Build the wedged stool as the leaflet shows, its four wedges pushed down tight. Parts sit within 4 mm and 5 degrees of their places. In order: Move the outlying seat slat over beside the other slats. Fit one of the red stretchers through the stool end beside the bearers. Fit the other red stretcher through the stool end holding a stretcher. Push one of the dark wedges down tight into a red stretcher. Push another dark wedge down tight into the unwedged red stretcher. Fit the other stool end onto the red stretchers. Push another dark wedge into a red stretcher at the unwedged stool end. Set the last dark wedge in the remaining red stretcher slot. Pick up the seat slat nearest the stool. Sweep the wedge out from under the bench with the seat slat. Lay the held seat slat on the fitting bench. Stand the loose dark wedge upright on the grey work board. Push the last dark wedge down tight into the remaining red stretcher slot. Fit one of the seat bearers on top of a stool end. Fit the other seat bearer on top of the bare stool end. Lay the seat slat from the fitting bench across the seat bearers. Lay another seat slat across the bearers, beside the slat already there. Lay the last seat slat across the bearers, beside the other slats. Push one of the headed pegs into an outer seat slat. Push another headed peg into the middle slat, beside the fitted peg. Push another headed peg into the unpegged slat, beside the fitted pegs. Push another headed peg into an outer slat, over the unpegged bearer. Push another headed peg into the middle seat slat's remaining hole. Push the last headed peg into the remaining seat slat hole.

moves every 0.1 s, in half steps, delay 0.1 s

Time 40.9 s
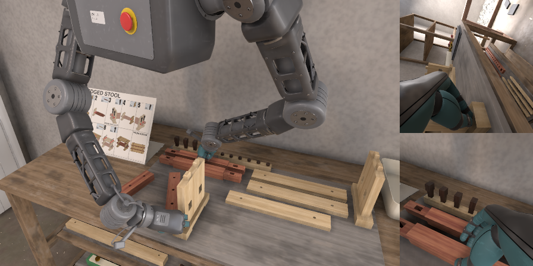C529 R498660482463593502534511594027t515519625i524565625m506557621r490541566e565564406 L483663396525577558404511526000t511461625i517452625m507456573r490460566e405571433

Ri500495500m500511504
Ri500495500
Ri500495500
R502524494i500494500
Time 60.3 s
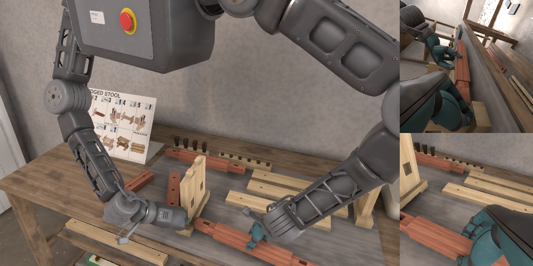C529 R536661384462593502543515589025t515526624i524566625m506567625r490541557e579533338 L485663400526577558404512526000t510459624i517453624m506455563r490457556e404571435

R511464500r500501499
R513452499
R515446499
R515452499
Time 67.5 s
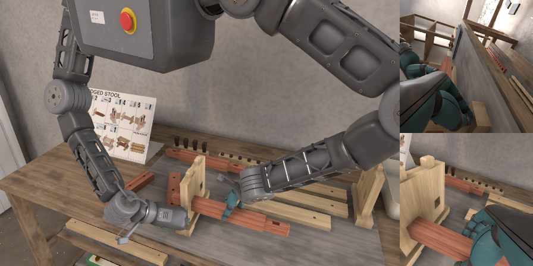C529 R519647403462593502532511594045t515516624i524577625m506577625r490540566e580534340 L485663400526577558404512526000t510459624i517453624m506455563r490457556e404571435

R507438522
R511436545502502501500
R517458575503502499500
R522484597503502499500e515522535
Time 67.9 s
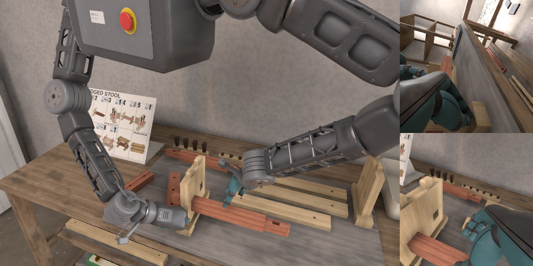C529 R521636409462593503533511594045t515516624i524577625m506577625r490540566e583529340 L485663400526577558404512526000t510459624i517453624m506455563r490457556e404571435

R525496612504502500500e515536550
R526500610505502498500e513538556
R519502609503502497500
R514504612503504497500
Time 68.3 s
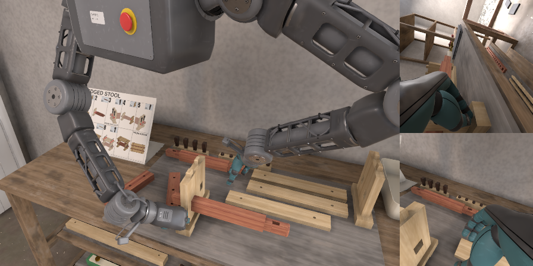C529 R525635431464593506534508594045t515516624i524577625m506577625r490540566e585537352 L485663400526577558404512526000t510459624i517453624m506455563r490457556e404571435

R503506612
R494512609503502497500
R480518606505502498500e486554584
R466522603505504498500
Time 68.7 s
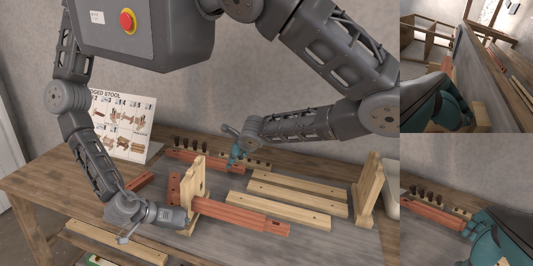C529 R526637454465593508536505593045t515516624i524577625m506577625r490540566e584548368 L485663400526577558404512526000t510459624i517453624m506455563r490457556e404571435

R455524599
R446528593503502499500
R443530590503502497500e449552581
R442530587503504497500e444546582
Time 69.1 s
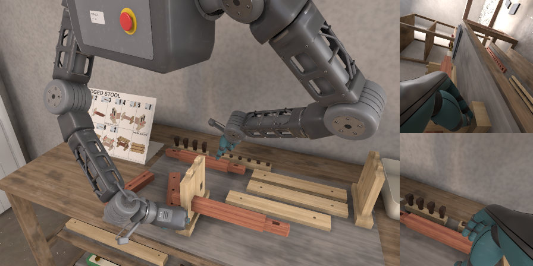C529 R516642475466594511537503593045t515516624i524577625m506577625r490540566e575560385 L485663400526577558404512526000t510459624i517453624m506455563r490457556e404571435

R446528582e444538575
R454524573503502499500e445530563
R465518555503502499500e455522547
R473514539503502499500e467514532
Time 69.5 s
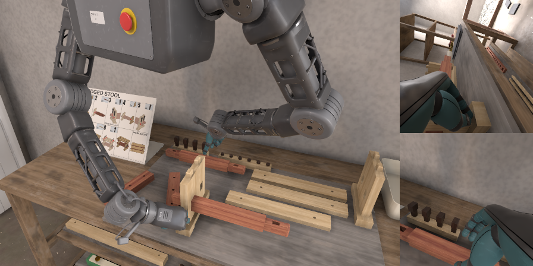C529 R505648491468594513539501592045t515516624i524577625m506577625r490540566e564566399 L485663400526577558404512526000t510459624i517453624m506455563r490457556e405571435

R486508520
hold
hold
hold
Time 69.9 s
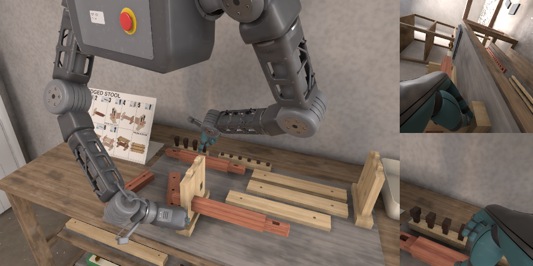C529 R502649495468594514540500592045t515516624i524577625m506577625r490540566e562567401 L485663400526577558404512526000t510459624i517453624m506455563r490457556e404571435

hold
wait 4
R503520497
R504540495
R502548494500498500500
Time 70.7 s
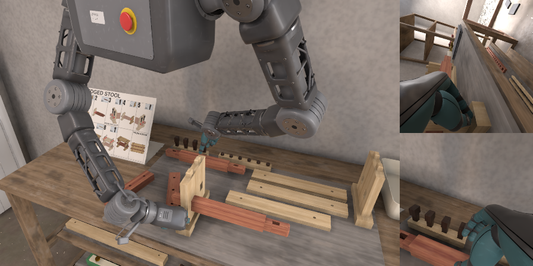C529 R503653494468594514540500592045t515516624i524577625m506577625r490540566e560568401 L485663400526577558404512526000t510459624i517453624m506455563r490457556e404571435

R503542499
R503538499
R500534500e482506508
R500528500
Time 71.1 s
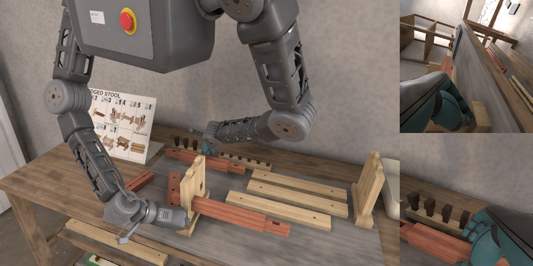C529 R503662494468594514539500592045t515516624i524577625m506577625r490540566e556570402 L485663400526577558404512526000t510459624i517453624m506455563r490457556e404571435

R502522501
hold
R500504500
hold
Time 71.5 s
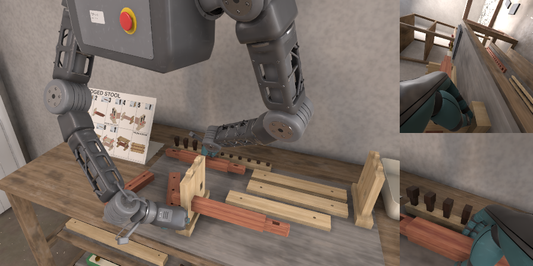C529 R503665494468594514539500592045t515516624i524577625m506577625r490540566e554571402 L485663400526577558404512526000t510459624i517453624m506455563r490457556e405571435

Rt500505500i500496500m500495500
hold
Rt500505500i500496500
Rt500504500i500496500m500495500
Rt500504500i500496500
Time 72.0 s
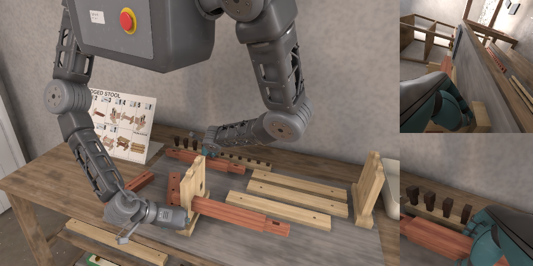C529 R503665494468594514539500592036t515521624i524573625m506572625r490540566e554571402 L485663400526577558404512526000t510459624i517453624m506455563r490457556e404571435

Ri500496500m500496500
Rt500504500i500496500m500498500
Rt500504500i500496500m500501500
Rt500504500i500501500m500501500
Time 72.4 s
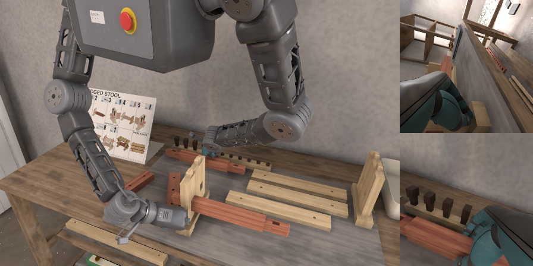C529 R503665494468594514539500592028t515525624i524568625m506569625r490540566e554571402 L485663400526577558404512526000t510459624i517453624m506455563r490457556e404571435

Ri500499500m500498500
Rt500508498i499496499m500494499r500500498
Rt501513496i499492498m500492497r500500497
Rt501514496i499492498m500492497
Rt501515496i499491498m500492497r500500497
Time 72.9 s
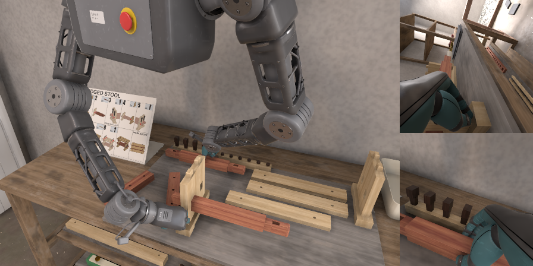C529 R503665494468594514539500592025t515527624i523568625m506568625r490540563e554571402 L485663400526577558404512526000t510459624i517453624m506455563r490457556e404571435

Rr500500497
hold
Ri499492498r500500497
hold
Rr500501497
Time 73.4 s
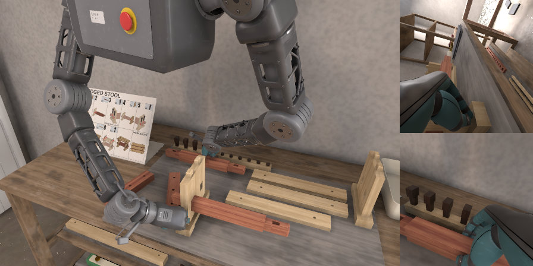C529 R503665494468594514539500592025t515527624i523567625m507567625r490540559e554571402 L485663400526577558404512526000t510459624i517453624m506455563r490457556e404571435

hold
hold
Rr500501499
R500492500
R500482500
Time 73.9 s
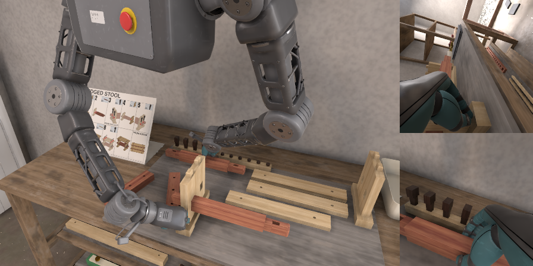C529 R503664494468594514539500592025t515527624i523567625m507567625r490542557e555571402 L485663400526577558404512526000t510459624i517453624m506455563r490457556e404571435

R501470503r500501499
R499464502
R499454502
R500444500e533484497
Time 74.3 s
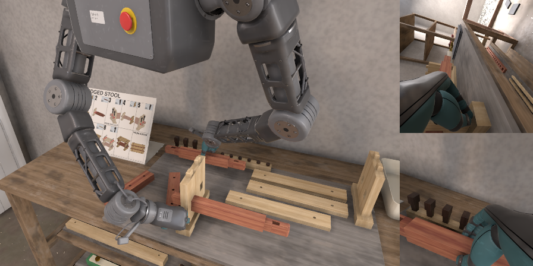C529 R503657494468594514539500592025t515527624i523567625m507567625r490543556e558569401 L485663400526577558404512526000t510459624i517453624m506455563r490457556e404571435

R501442503e532484499
R502452501e524486498
R500468500e515492499
R500484500
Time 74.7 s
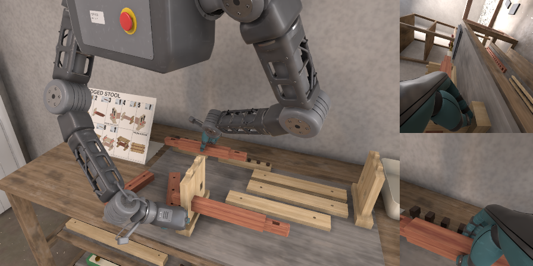C529 R503647494468594514539500592025t515527624i523567625m507567625r490543556e564566400 L485663400526577558404512526000t510459624i517453624m506455563r490457556e404571435

hold
hold
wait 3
R499500502
Rt503516496
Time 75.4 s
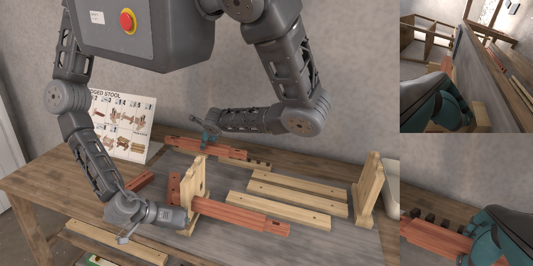C529 R503647494468594514539500592025t515527624i523567625m507567625r490543556e564566400 L485663400526577558404512526000t510459624i517453624m506455563r490457556e404571435

R499498502
hold
hold
R522498493
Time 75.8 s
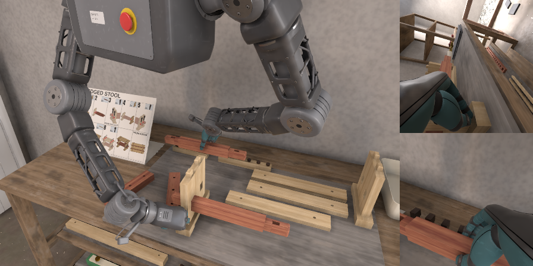C529 R503647494468594514539500592025t516527624i523567625m507567625r490543556e564566401 L485663400526577558404512526000t510459624i517453624m506455563r490457556e404571435

R549498484
R578498473e546474468 Lt506485496
R589498467e552466462
R597496457e554462452
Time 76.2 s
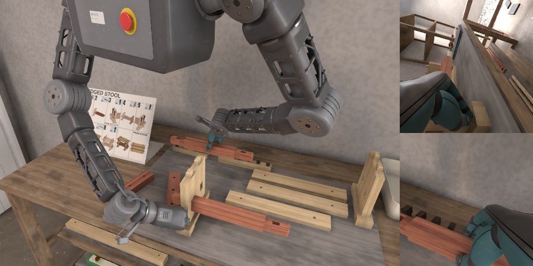C529 R514647490468594514539500592025t516527624i523567625m507567625r490543556e572562394 L485663400526577558404512526000t510459624i517453624m506455563r490457556e404571435

R595498445e551462442
R588498434e545460436
R581498425500498500500
R574498416
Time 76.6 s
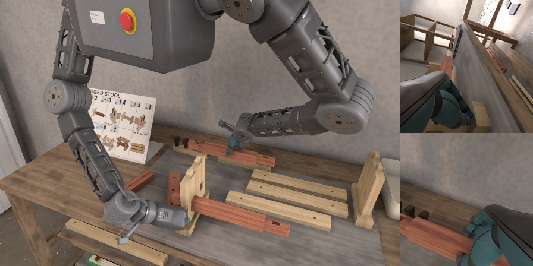C529 R533647479468594514539500592025t516527624i523567625m507567625r490543556e582553381 L485663400526577558404512526000t509458624i517453624m506455563r490457556e404571435

R566500409498498499500
R559498404
R555498403t501516495m499493498
R547500400499498502500e509454424
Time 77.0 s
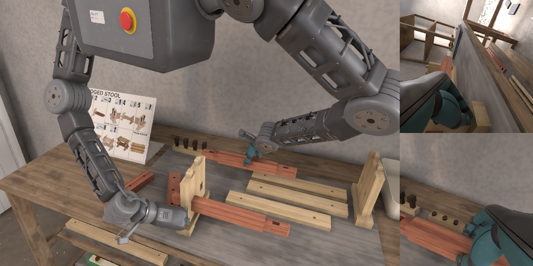C529 R547646460468594513538500593025t516527624i523567625m507567625r490543556e585545364 L485663400526577558404512526000t509458624i517453624m506455563r490457556e404571435

R540500397e502456426
R529500393e492460424
R516500388e480462420
R502500390500498500500e471466421
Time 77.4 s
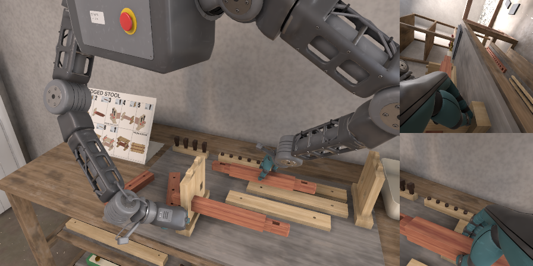C529 R554647438467594512537501593025t515527624i523567625m506567625r490543556e584536348 L485663400526577558404512526000t509458624i517453624m506455563r490457556e404571435

R491500392498498499500e472466430
R477500406e475472446
R471500428e478480460
R463502463e485498482
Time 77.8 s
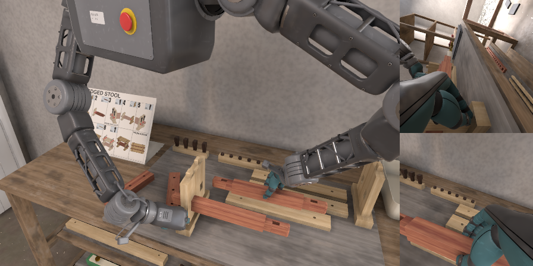C529 R552647417468594511536501593025t515527624i523567625m506567625r490543556e578530336 L485663400526577558404512526000t509458624i517453624m506455563r490457556e404571435

R462504494
R475502510
R492500505499498502500
R500500500
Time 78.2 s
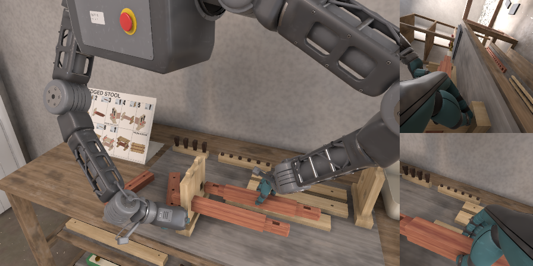C529 R546647415468594512536501593025t515527624i523567625m506567625r490543556e577532335 L485663400526577558404512526000t509458624i517453624m506455563r490457556e404572435

hold
hold
R494498500
R489496500
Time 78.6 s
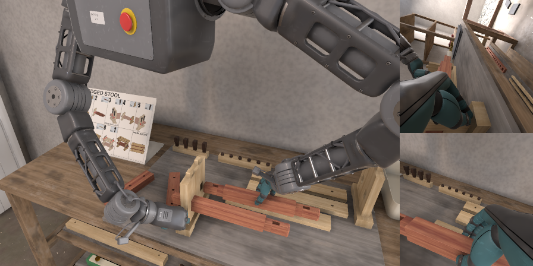C529 R546647415467594511536501593025t515527624i523567625m506567625r490543556e577532335 L485663400526577558404512526000t509458624i517453624m506455563r490457556e404572435

R489496500t501515496i500492498
hold
R499500502
R499502504
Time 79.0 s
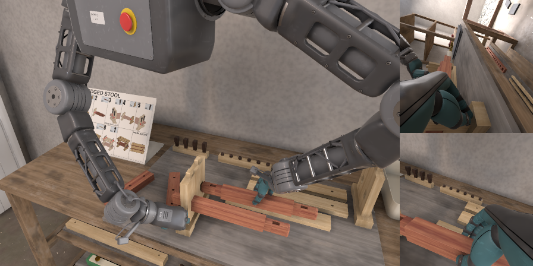C529 R544647415467594511536502593025t515527624i524567625m506567625r490543556e577532335 L485663400526577558404512526000t509458624i517453624m506455563r490457556e404572435

R496504505
hold
R497500503
R495498502
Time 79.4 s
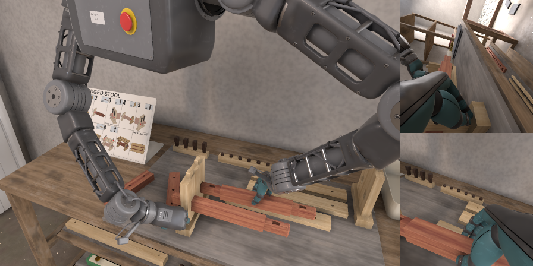C529 R543648415467594511536502593025t515527624i524567625m506567625r490543556e577533336 L485663400526577558404512526000t509458624i517453624m506455563r490457556e404572435

R492498504
R492498504
R493498502500500500500
hold
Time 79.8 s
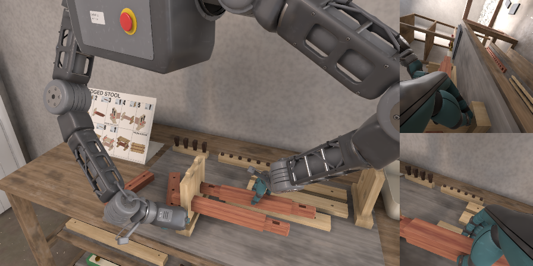C529 R543648416467594511536501593025t514527624i524567625m506568625r490543556e577533336 L485663400526577558404512526000t509459624i517453624m506455563r490457556e404572435

Rt504515496
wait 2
R503498499500500500500
R511498498
R517500500502498501500
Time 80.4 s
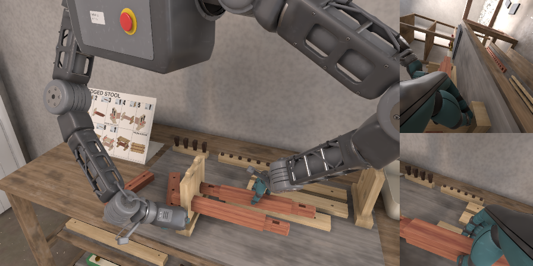C529 R543648416468594511536501593025t515527624i524567625m506568625r490543556e577533336 L485663400526577558404512526000t509458624i517453624m506455563r490457556e404572435

R519502501504496501500
R510500502502496501500
hold
hold
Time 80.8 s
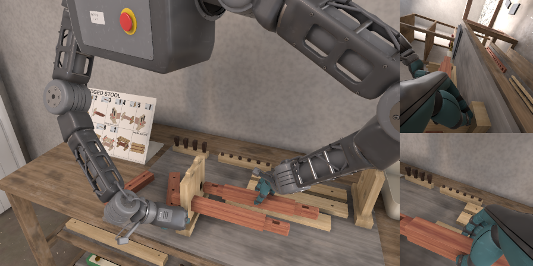C529 R545648416467594512534500594025t515527624i524567625m506567625r490543556e577533335 L485663400526577558404512526000t509458624i517453624m506455563r490457556e404572435

hold
R496498500
R490498498
R492498499
